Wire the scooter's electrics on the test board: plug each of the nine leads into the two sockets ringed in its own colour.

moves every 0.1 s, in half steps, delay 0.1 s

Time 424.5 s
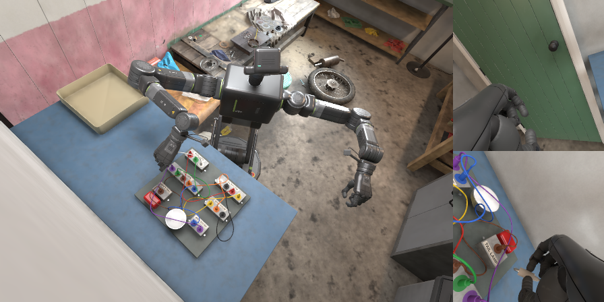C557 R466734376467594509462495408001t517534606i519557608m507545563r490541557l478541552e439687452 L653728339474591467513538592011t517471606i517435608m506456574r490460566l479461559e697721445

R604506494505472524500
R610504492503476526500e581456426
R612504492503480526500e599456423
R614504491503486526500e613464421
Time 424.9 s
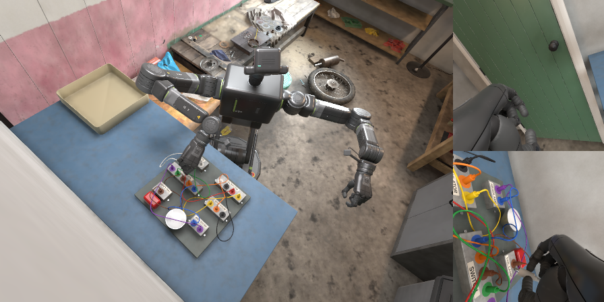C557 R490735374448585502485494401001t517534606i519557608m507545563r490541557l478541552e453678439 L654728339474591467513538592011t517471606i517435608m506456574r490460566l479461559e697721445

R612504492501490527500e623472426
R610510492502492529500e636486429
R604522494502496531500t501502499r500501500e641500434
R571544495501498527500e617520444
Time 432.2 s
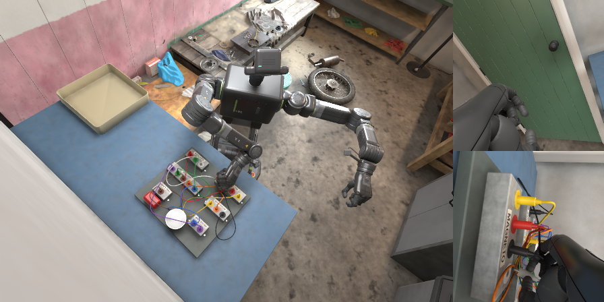C557 R522756368419559498497493400001t517535607i519557608m507545564r490543556l478541552e497685409 L654728339474591467513538592011t517471606i517435608m506456574r490460566l479461559e697721445

R507492519e513492503
R503492512e507494502
R500496506
hold
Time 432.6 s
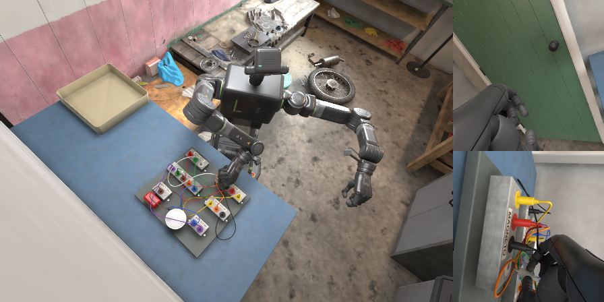C557 R524755371419559498497493400001t517535607i519557608m507545564r490543556l478541552e498683410 L654728339474591467513538592011t517471606i517435608m506456574r490460566l479461559e697721445

hold
R501504502
R503508503
R503510503
R502506501
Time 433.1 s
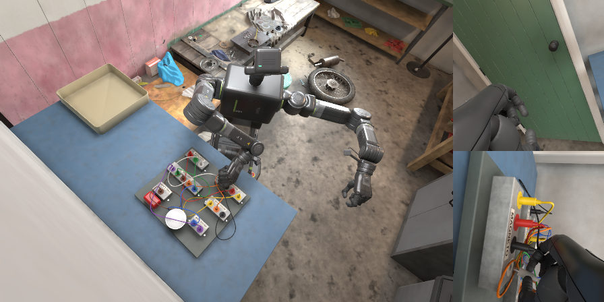C557 R524756371419559498497493400001t517535607i519557608m507545564r490543556l478541552e499684409 L654728339474591467513538592011t517471606i517435608m506456574r490460566l479461559e697721445

R505504503
R509502502
R511500503t501506497i501494497
R513500503t501507496i501493496
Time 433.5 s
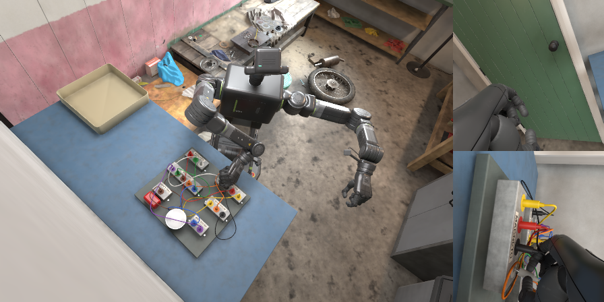C557 R525757371419559498497493400001t517535607i519557608m507545564r490543556l478541552e500685409 L654728339474591467513538592011t517471606i517435608m506456574r490460566l479461559e697721445

R507502502t501508496i501492496m500500499l500500499
R499502502t502509496i502491495
Rt502510495i502490494
hold
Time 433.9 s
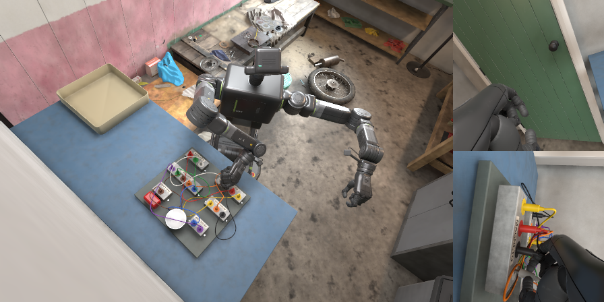C557 R527757371419559498497493400001t517535606i519557609m507545563r490543556l478541551e501686408 L654728339474591467513538592011t517471606i517435608m506456574r490460566l479461559e697721445

Rt502510495
hold
Rt503513493i503487492m500500501l501500501
R498500501t504521487i505480486r500500501
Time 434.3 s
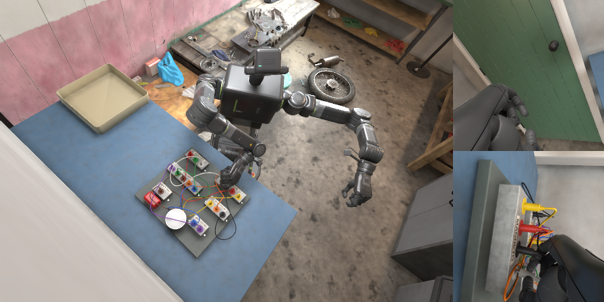C557 R526758371419559498497493400001t517535606i518557609m507545563r490543556l478541551e501686408 L654728339474591467513538592011t517471606i517435608m506456574r490460566l479461559e697721445

R498502501t505527480i506475479
R500506500t505528480
R502512499i506474478r500500499
R504518501m500500499l500500499
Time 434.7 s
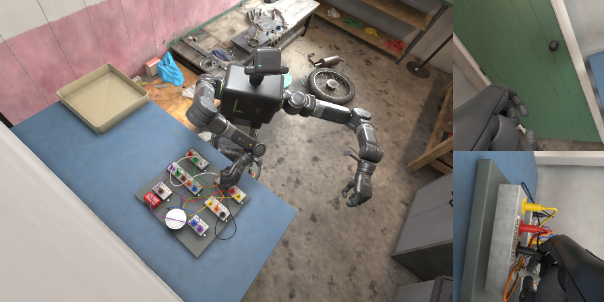C557 R526758371419559498497493400000t516536606i518557609m507545563r490543557l478541552e501686408 L654728339474590467513538592011t517471606i517435608m506456574r490460566l479461559e697721445

R504522501i507473477e506520490
R502524501e505526488
R502526501
R502524501
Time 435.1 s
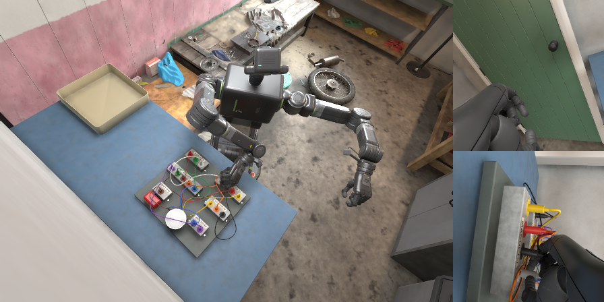C557 R527760371419559498497492400000t514537606i518557609m507545563r490543556l478541551e502689407 L653728339474590467513538592011t517471606i517435608m506456574r490460566l479461559e697721445

R501528502e501526489
R500528500e501526489
hold
R500512500
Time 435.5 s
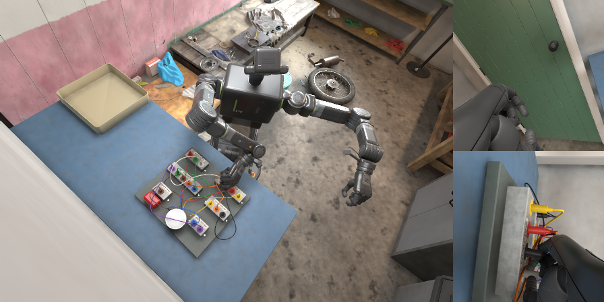C557 R527761371420559498496491400000t512538605i518558610m507546563r490543556l478541551e501691406 L654728340474590467513538592011t517471606i517435608m506456574r490460566l479461559e697722445

R500504500e513492503
R502496499e512486505
R502488499e505488505
Re505494503
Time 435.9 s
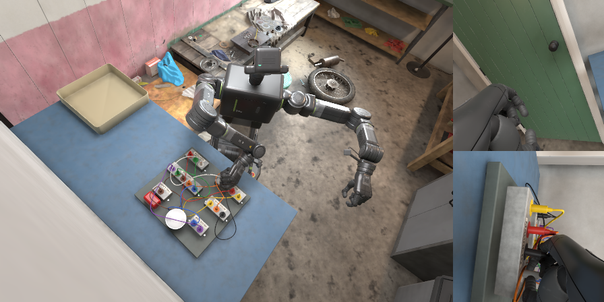C557 R527761371420560498496492400000t513537606i518558610m507545563r490543556l478541551e501689407 L654728339474590467513538592011t517471606i517435608m506456574r490460566l479461559e697721445

R502490499
Rt507527479i507472476
hold
hold
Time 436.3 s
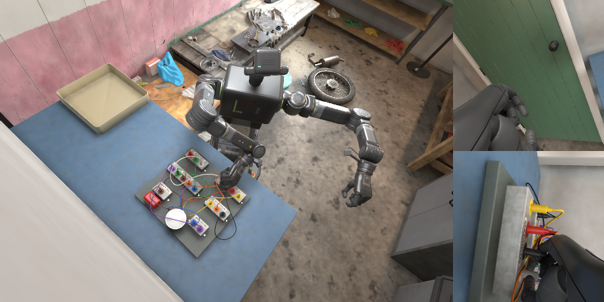C557 R527760371420559499497493400000t515537606i518557609m507545563r490543556l478541551e501689407 L654728339474591467513538592011t517471606i517435608m506456574r490460566l479461559e697722445

R499498502500500500500
hold
hold
hold
hold
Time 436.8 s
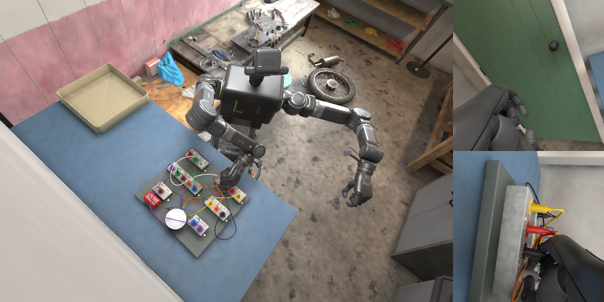C557 R527761371420560499496493400000t515537606i518557609m507545563r490543556l478541551e501689407 L654728339474590467513538592011t517471606i517435608m506456574r490460566l479461559e697721445

Rt506522486i505477482m500499502r500499501l500500501
Rt504506495i502493493m500498506r499500504l501499503
Rt502492500i499508498m499500508r500499506l501498507
Rt502489501i498512498m499499510r500498508l501498505
Rt502487502i498513499m499500508
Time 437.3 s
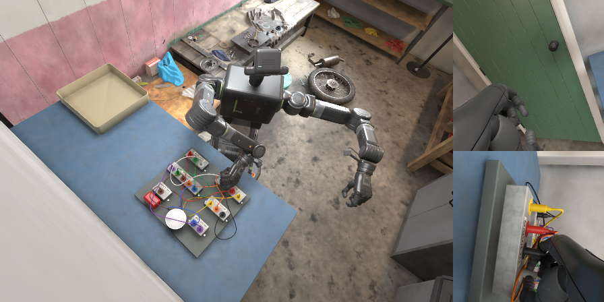C557 R527760371420560499497493400003t517534605i519560607m506544569r490542561l479540555e501689407 L654728339474591467513538592011t517471606i517435608m506456574r490460566l479461559e697721445

Rt501492501i499507500m500500505l500500502
Rt500498499i500501500m500501504r500500502l500500502
Rt499501499
Rm500500502r500500501l500500502
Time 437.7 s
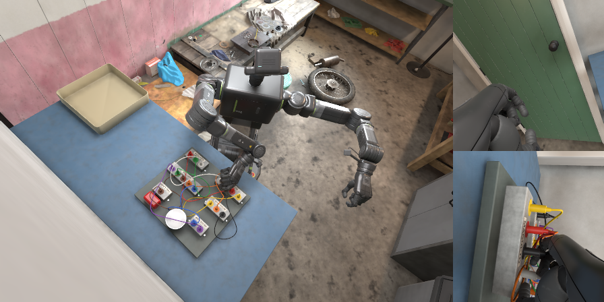C557 R527760371420560499497493400017t518525606i517569607m506544576r490540566l478539558e501688407 L654728339474591467513538592011t517471606i517435608m506456574r490460566l479461559e697722445

hold
Rm500500499
R499498502
R502486501
R508466500m500500499
R513444501
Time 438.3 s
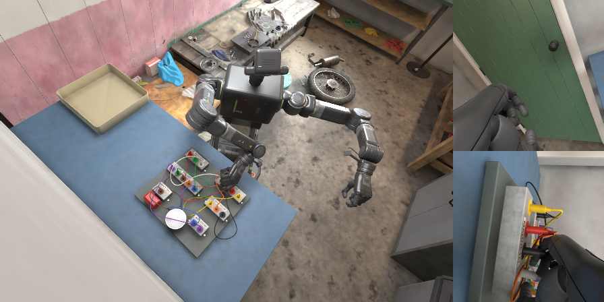C557 R527759371420559499497494400016t517526606i517569607m506544576r490540566l478539560e501688407 L654728339474591467513538592011t517471606i517435608m506456574r490460566l479461559e697722445

R511426501m500500499
R501408502e494448531
R484400502e491426548
R451414503e465432553
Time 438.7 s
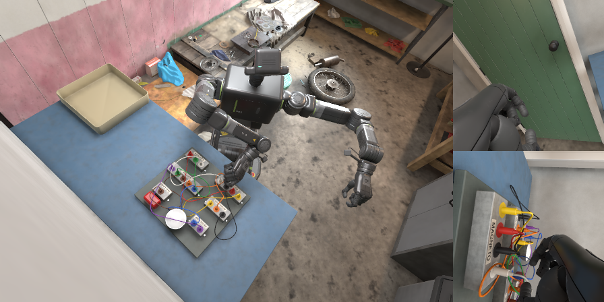C557 R529748371420559499497494400016t517526606i517569607m506544575r490540566l478539560e500680412 L654728339474590467513538592011t517471606i517435608m506456574r490460566l479461559e697722445

R418440502e434456547
R397460502500500500500e412478543
R390466500e409486546
R392472501e412494549
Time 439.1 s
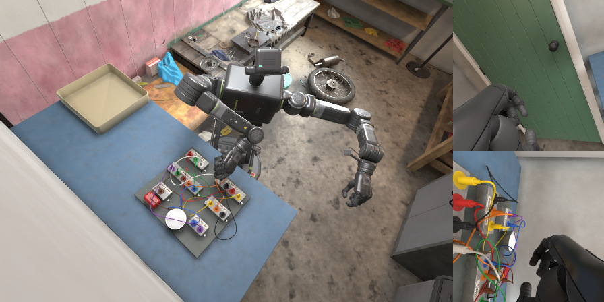C557 R517732371420559499497494400016t517526606i517569607m506544575r490540566l478539560e487669422 L654728339474590467513538592011t517471606i517435608m506456574r490460566l479461559e697721445

R393472503
R393470503
R390468501
R390472501
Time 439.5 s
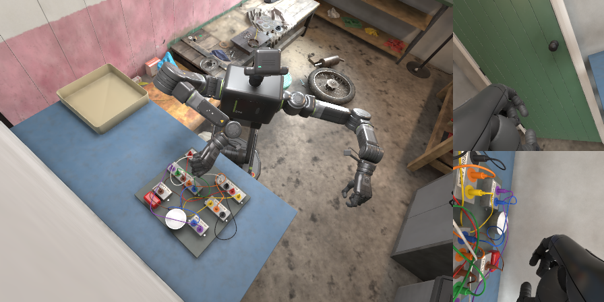C557 R492725370420559499497493400016t517526606i517569607m506544575r490540566l478539560e467669433 L654728339474590467513538592011t517471606i517435608m506456574r490460566l479461559e697722445

R390472501e420532557
R392472501e421546553
R392470501e425556552
R392472501e435556551
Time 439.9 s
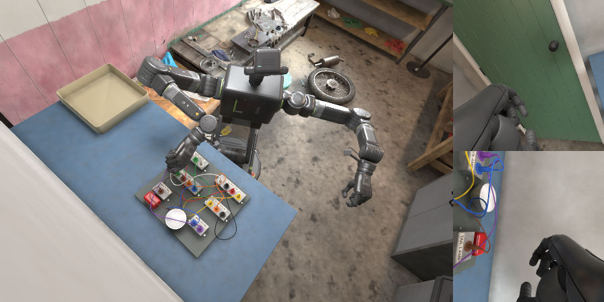C557 R468719370420560499497494400016t517526606i517569607m506544575r490540566l478539560e449676446 L654728339474590467513538592011t517471606i517435608m506456574r490460566l479461559e697721445

R390472501e444556551
R403474502
R419478502
R442482502499500502500
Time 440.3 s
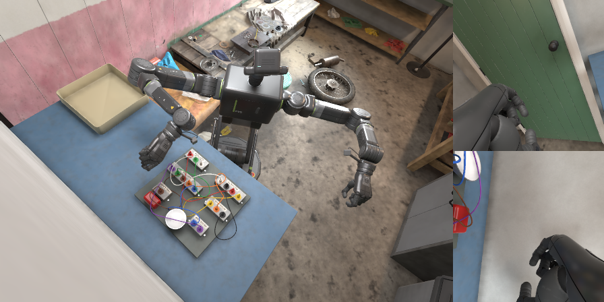C557 R446714369420560499497494400016t517526606i517569607m506544575r490540566l478539560e437688456 L653728339474591467513538592011t517471606i517435608m506456574r490460566l479461559e697722445

R461488502
R480494503
hold
hold
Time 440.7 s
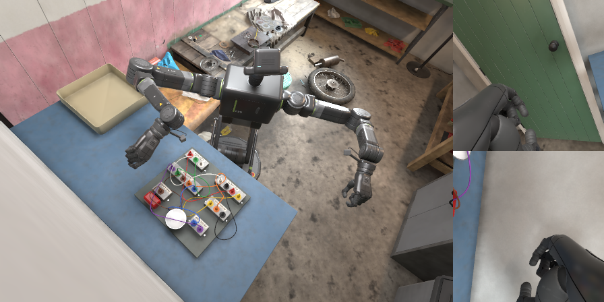C557 R437711369419559499497493400016t517526606i517569607m506544575r490540566l478539560e435691460 L653728339474591467513538592011t517471606i517435608m506456574r490460566l479461559e697722445

hold
hold
hold
R502500501
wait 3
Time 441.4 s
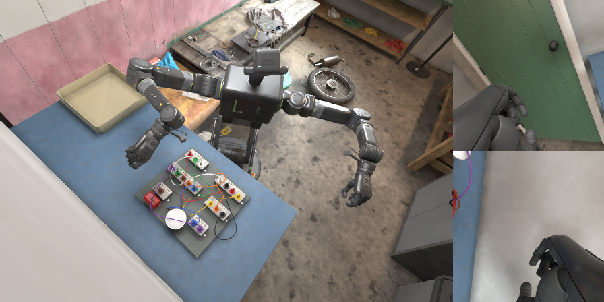C557 R438712369419559499497493400016t517526606i517569607m506544575r490540566l478539560e435690459 L653728339474591467513538592011t517471606i517435608m506456574r490460566l479461559e697722445

hold
hold
hold
hold
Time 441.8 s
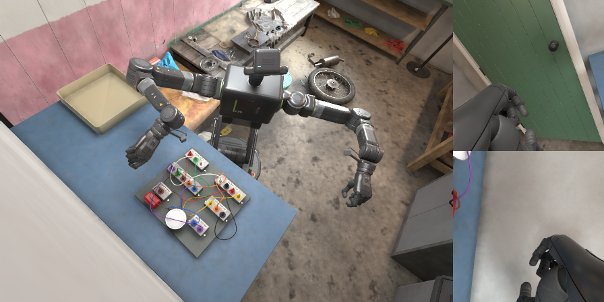C557 R438712369419559499497493400016t517526606i517569607m506544575r490540566l478539560e435690459 L653728339474591467513538592011t517471606i517435608m506456574r490460566l479461559e697722445

hold
hold
hold
hold
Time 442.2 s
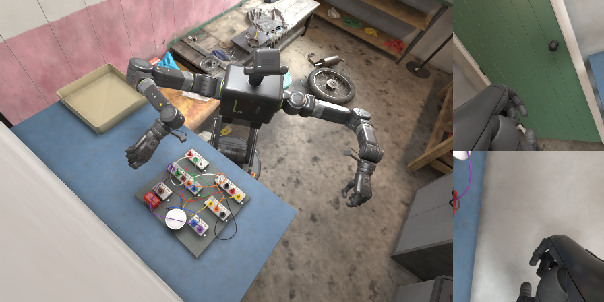C557 R438712369419559499497493400016t517526606i517569607m506544575r490540566l478539560e435690459 L653728339474591467513538592011t517471606i517435608m506456574r490460566l479461559e697722445

done
